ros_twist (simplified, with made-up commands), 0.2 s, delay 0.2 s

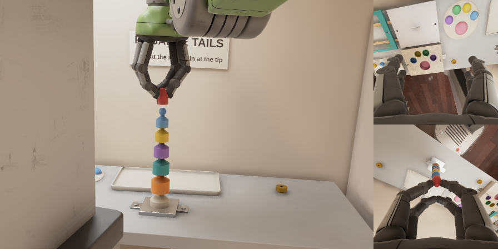R 411 0 1014, 0 0 -100, -64 77 0, 10, tips 18 -10 146, 18 15 146, -18 6 143, -18 -4 143. L 387 344 987, 0 0 -100, 0 -100 0, 126, tips 18 74 147, 18 -74 147, -18 -74 147, -18 74 147. Base. Camera -271 -229 1115, 94 24 -23, 26 -97 4

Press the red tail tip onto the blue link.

right_twist: {linear: {x: 0.004, y: 0.001, z: -0.033}, angular: {x: 0.01, y: 0.02, z: 0.00}}
right_gripper: {position: 0.000}
right_thumb: {thumb_x: 0.000, thumb_y: 0.000, thumb_z: 0.000}
right_index: {index_x: 0.000, index_y: 0.000, index_z: 0.000}
right_middle: {middle_x: 0.000, middle_y: 0.000, middle_z: 0.000}
right_ring: {ring_x: 0.000, ring_y: 0.000, ring_z: 0.000}
left_twist: {linear: {x: 0.000, y: 0.000, z: 0.000}, angular: {x: 0.00, y: 0.00, z: 0.00}}
left_gripper: {position: 0.126}
left_thumb: {thumb_x: 0.000, thumb_y: 0.000, thumb_z: 0.000}
left_index: {index_x: 0.000, index_y: 0.000, index_z: 0.000}
left_middle: {middle_x: 0.000, middle_y: 0.000, middle_z: 0.000}
left_ring: {ring_x: 0.000, ring_y: 0.000, ring_z: 0.000}
cmd_vel: {linear: {x: 0.000, y: 0.000}, angular: {z: 0.00}}
